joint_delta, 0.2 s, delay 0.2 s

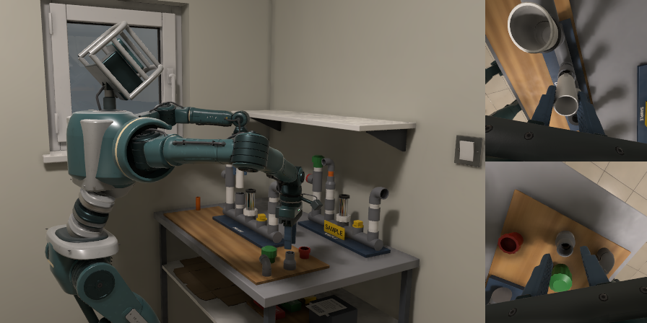R joints 104 69 -123 100 -88 69 86, 432 -390 93, 0 0 -100, -84 -55 0, 43. L joints 102 9 -102 60 -75 88 -78, 564 46 231, 0 0 -100, 79 -61 -1, 31. Torso joints 373. Base. Camera -489 -1365 568, 59 79 -17, 80 -60 1

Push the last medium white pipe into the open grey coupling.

L497499499501497496499469
